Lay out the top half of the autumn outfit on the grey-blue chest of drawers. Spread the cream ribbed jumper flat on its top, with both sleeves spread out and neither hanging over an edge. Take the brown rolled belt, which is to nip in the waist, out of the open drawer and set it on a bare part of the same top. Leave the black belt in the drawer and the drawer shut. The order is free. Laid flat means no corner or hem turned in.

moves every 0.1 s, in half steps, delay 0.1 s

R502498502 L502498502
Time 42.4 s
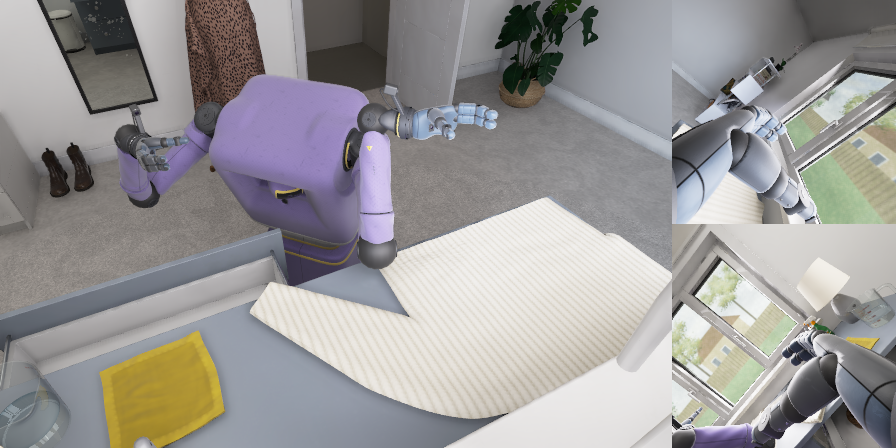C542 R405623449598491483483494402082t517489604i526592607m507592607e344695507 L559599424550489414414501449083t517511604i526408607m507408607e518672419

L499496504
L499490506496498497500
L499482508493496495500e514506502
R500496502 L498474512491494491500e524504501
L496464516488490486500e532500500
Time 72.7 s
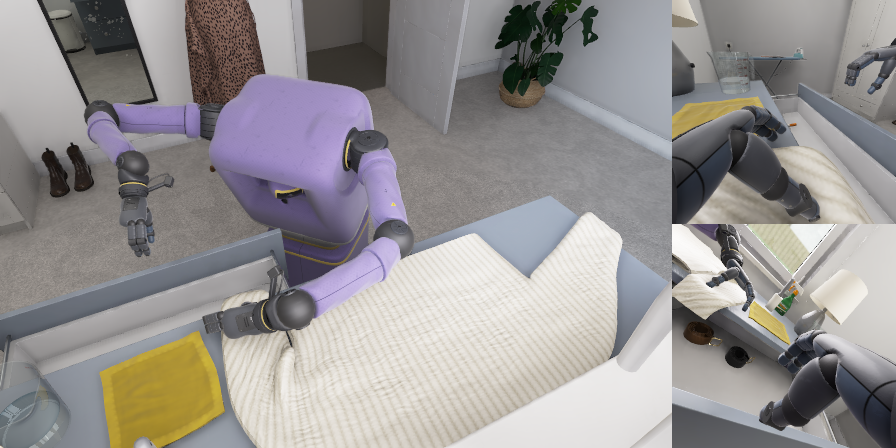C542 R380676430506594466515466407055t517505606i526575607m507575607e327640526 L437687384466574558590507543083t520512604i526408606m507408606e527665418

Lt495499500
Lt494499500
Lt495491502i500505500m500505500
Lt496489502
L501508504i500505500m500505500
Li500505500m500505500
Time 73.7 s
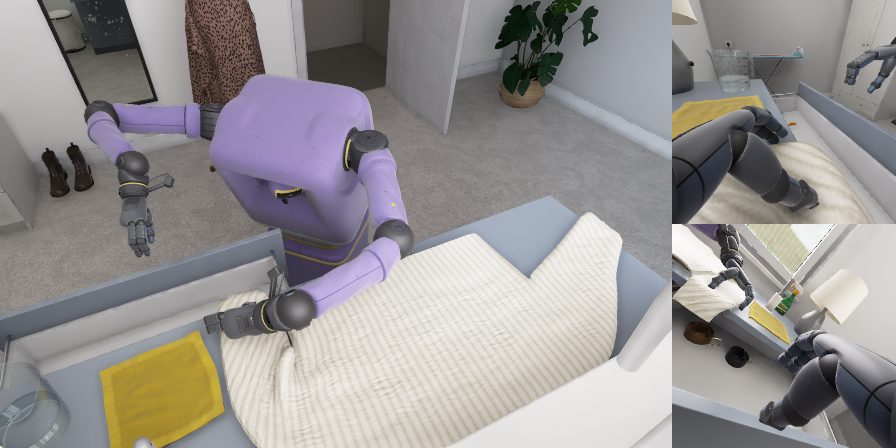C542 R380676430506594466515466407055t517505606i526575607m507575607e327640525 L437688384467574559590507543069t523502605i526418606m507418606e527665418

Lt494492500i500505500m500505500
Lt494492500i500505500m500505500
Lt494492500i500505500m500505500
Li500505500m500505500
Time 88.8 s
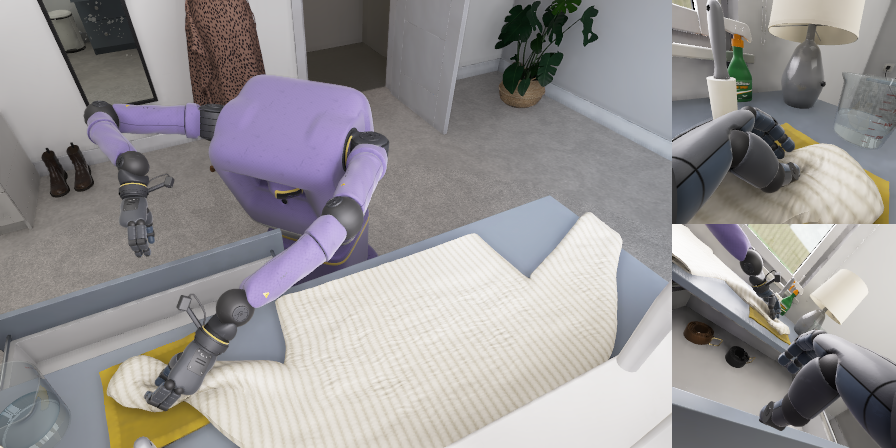C542 R380676430506594466515466407055t517505606i526575607m507575607e327640525 L411684341426566492498509600015t517475605i526444607m507444607e499649420

hold
L503502506t499502500
Lm500498500
hold
Lt498508500i500494500m500492500
Lt498523500i500482500m500480500
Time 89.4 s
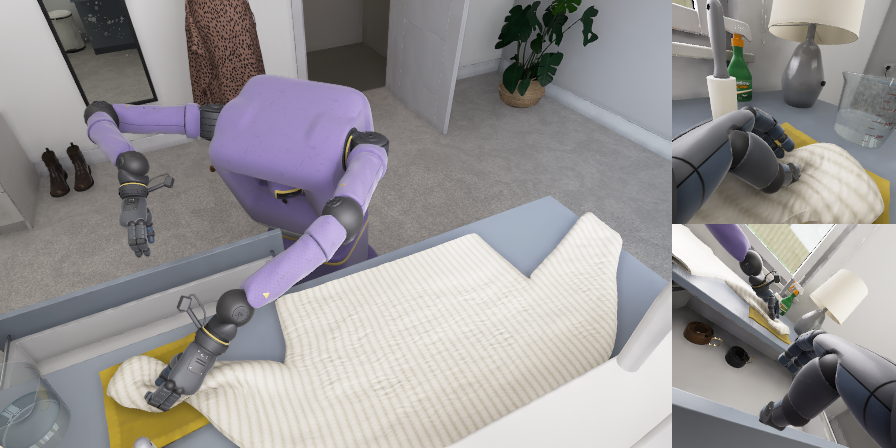C542 R380676430506594466515466407055t517505606i526575607m507575607e327640525 L411685342426566492498509600017t517476605i526444606m507444606e499649420

Lt499538497i500471500m500466498
Lt500539494i500474500m500463496
Lt500531491m500467493
Lt500517492m500488498
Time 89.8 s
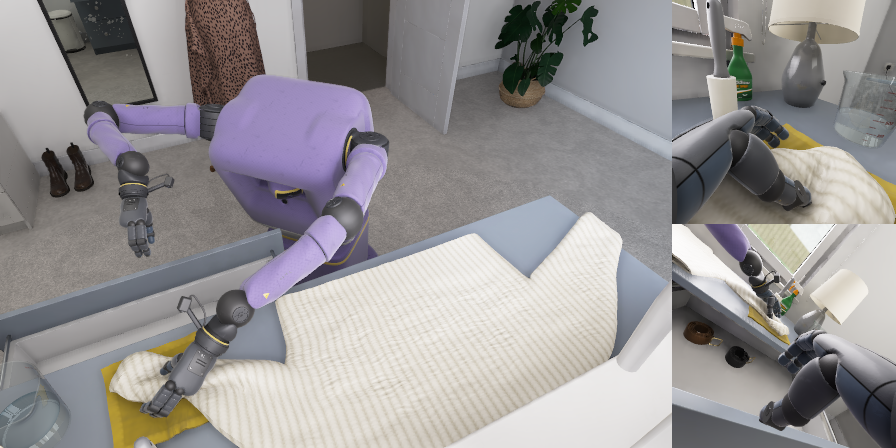C542 R380676429506594466515466407055t517505606i526575607m507575607e327640525 L411685341426567492498509600083t517512603i526412606m507412606e499649420

Lt500507496m500501501
Lt500500499m500505502
Lt500496502m500504501
Lt500493503
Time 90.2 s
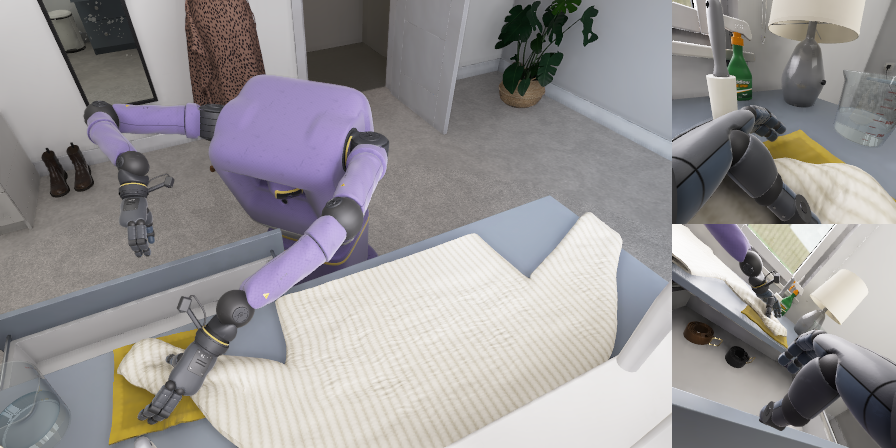C542 R380676429506594466515466407055t517505606i526575607m507575607e327640525 L411685342426567492498509600083t518522598i526410606m507410606e499649420

Lt501491504m500501500
Lt501490504
Lt501490504
Lt502490503
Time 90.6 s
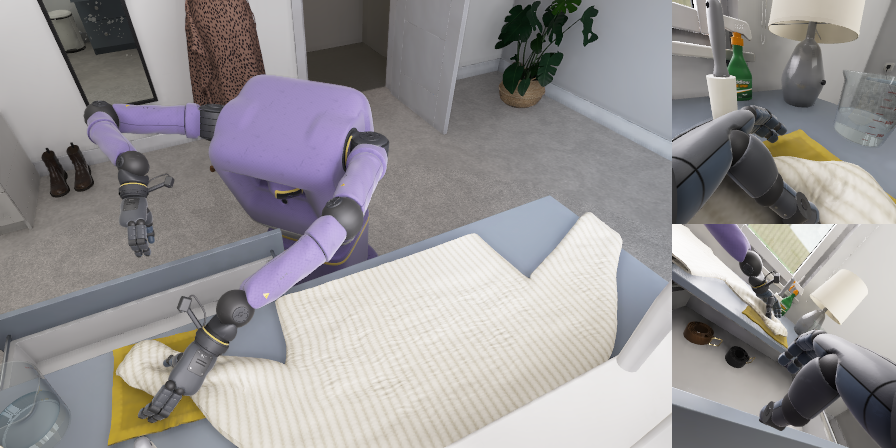C542 R380676430506594466515466407055t517505606i526575607m507575607e327640525 L411685342426567492498509600083t519513603i526411606m507411606e499649420

Lt502490503
Lt501492502
Lt500493501
hold
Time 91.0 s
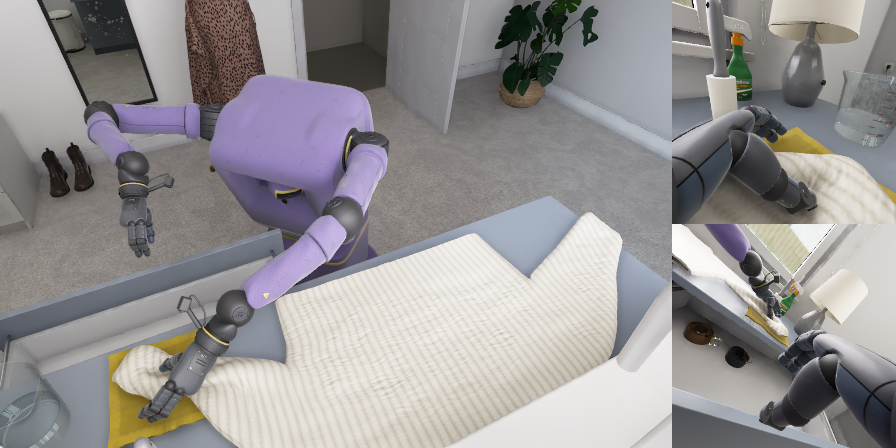C542 R380676429506594466515466407055t517505606i526575607m507575607e327640525 L411685342426567492498509600076t521503606i526411606m507411606e499649420

Lt499498500
hold
Lt499501500
Lt499502499
Lt498503498
hold
Lt498501500
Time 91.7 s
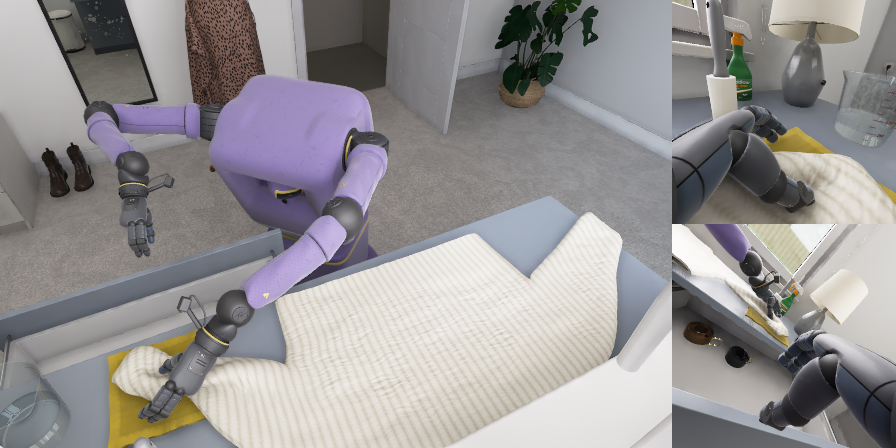C542 R380676429506594466515466407055t517505606i526575607m507575607e327640525 L411685342426567492498509600075t520502604i526411606m507411606e499649420

Lt499500500
L503498506
hold
L503498505
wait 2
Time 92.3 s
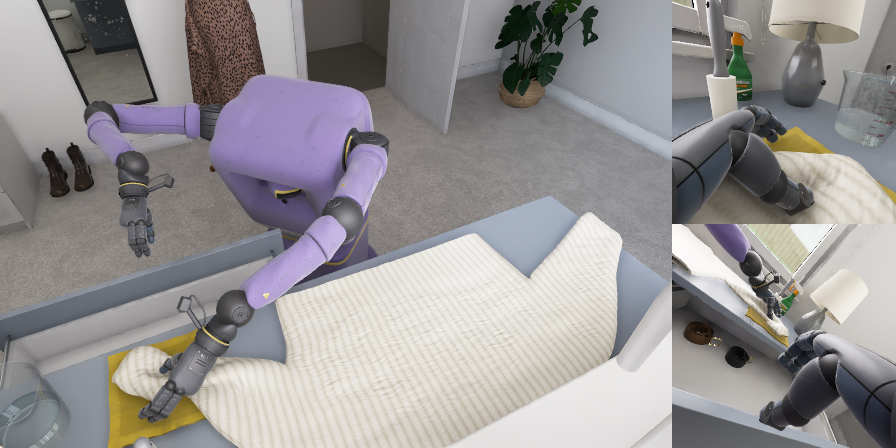C542 R380676430506594466515466407055t517505606i526575607m507575607e327640525 L411685341426567492498509600076t519502604i526411606m507411606e499649420

L503488506
L503478506
L503468506t498501501
L503460506t498504501
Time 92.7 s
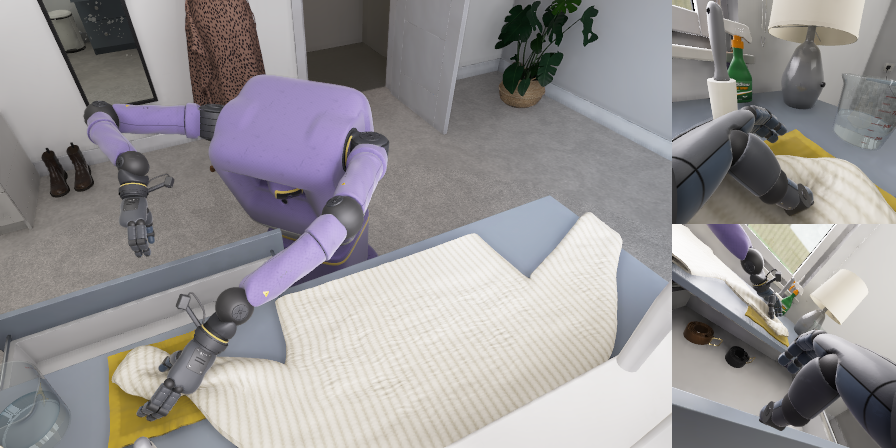C542 R380676429506594466515466407055t517505606i526575607m507575607e327640525 L411682342426567492498509600076t519503605i526411606m507411606e499647420

L506444513t498504501
L511434522t499503500
L518432533t499502500e530450504
L523440540
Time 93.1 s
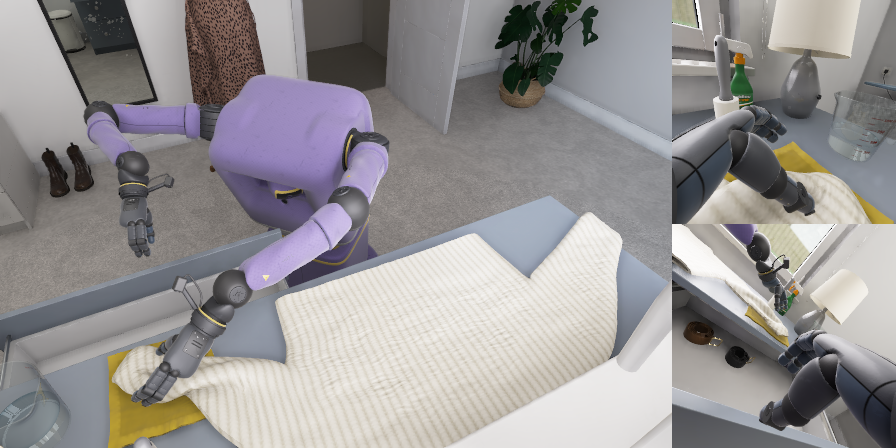C542 R380676429506594466515466407055t517505606i526575607m507575607e327640525 L413669345426567492498509600080t517507605i526411606m507411606e504639421

L519456535t500501500
L513474524
L506486513
hold
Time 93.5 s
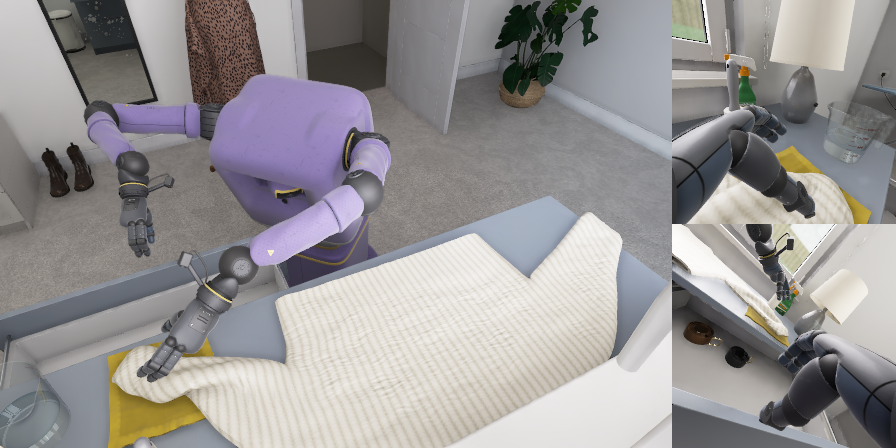C542 R380676429506594466515466407055t517505606i526575607m507575607e327640525 L416663350426567492498510600081t517508605i526411606m507411606e510632422

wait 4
L502498502
hold
L502498502
hold
hold
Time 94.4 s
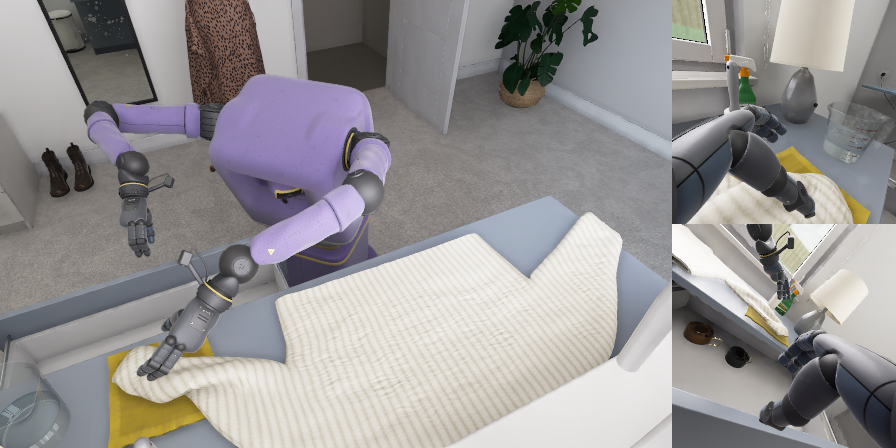C542 R380676429506594466515466407055t517505606i526575607m507575607e327640525 L416663349426567492498510600081t517508605i526411606m507411606e509633422

R505496491498500502500t500505500i500494500m500494500 L508500501502498500500t500494500i500506500m500506500
R510496475496502501500t500511500i500488500m500488500 L515502496502494502500t500488500i500512500m500512500
R515494452492502499500t500511500i500488500m500488500 L524504489499490504500t500488500i500512500m500512500
R520492432488502498500t500511500i500488500m500488500 L531504482499486504500t500489500i500512500m500512500
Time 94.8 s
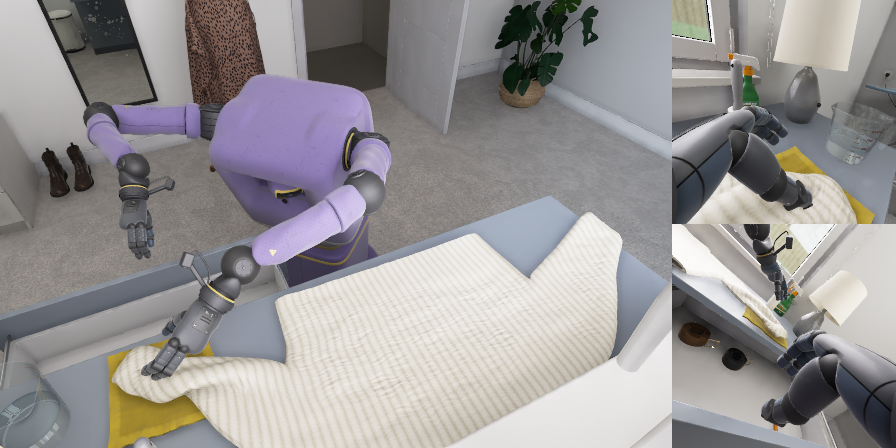C542 R381675424506593463514463408037t517513606i526566607m507566607e328640520 L418664348425566489494509599061t517498606i526421607m507421607e511633421

R525492419484502498500t500509500i500487500m500487500 L540506477499482504500t500487500i500512500m500512500e510502499
R529492411482504498500t500510500i500492500m500492500 L546508472499478506500t500487500i500512500m500512500e510502499
R527490407482504499500t500510500i500494500m500494500 L551508469499476506500t500488500i500512500m500512500
R529490407482504499500t500503499i500496499m500497499 L553510469499476506500t500490500i500512500m500512500
